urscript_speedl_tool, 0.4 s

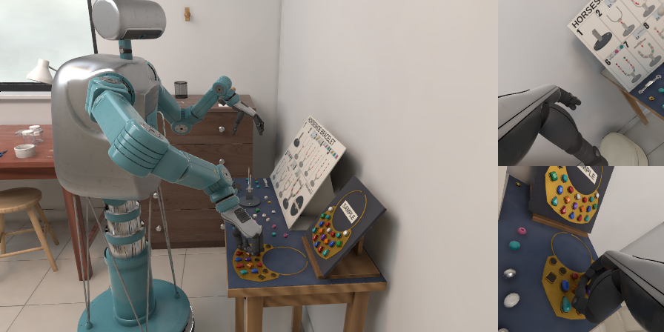R 8 576 824, 2 100 0, 74 -1 -67, 0, tips 17 41 105, 19 52 106, 7 44 74. L -1 423 1496, 0 100 0, -100 0 -8, 96, tips 15 12 123, 21 -106 124, 4 -106 125. Base. Camera 581, 1 36 93, 100 -2 0

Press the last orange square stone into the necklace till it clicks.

speedl(in_tool([0.004, 0.004, -0.045, 0.00, 0.00, 0.00]), a=5) # right
rq_move(215) # right
set_thumb([0.000, -0.046, 0.002]) # right
set_index([-0.005, 0.047, 0.002]) # right
set_middle([0.000, 0.000, 0.000]) # right
speedl(in_tool([0.000, 0.000, 0.000, 0.00, 0.00, 0.00]), a=5) # left
rq_move(0) # left
set_thumb([0.000, 0.000, 0.000]) # left
set_index([0.000, 0.000, 0.000]) # left
set_middle([0.000, 0.000, 0.000]) # left
set_base([0.000, 0.000, 0.000])
